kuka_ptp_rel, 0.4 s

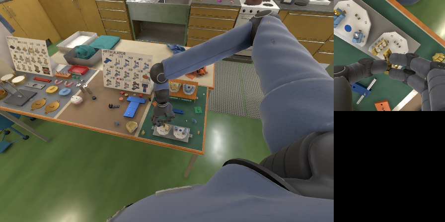R joints 91 39 -113 124 -71 -12 86, 570 -167 81, 0 0 -100, 4 100 0, 2, tips 0 -15 159, 15 9 159, -15 10 161. Torso joints 807. Base. Head -20 52. Camera 128 -31 795, 58 -21 -79, -34 -94 0

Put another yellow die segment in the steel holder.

PTP_REL {A1 -1.01, A2 -3.09, A3 -0.35, A4 -0.77, A5 0.38, A6 -0.98, A7 7.05}
GRIP(0.0)
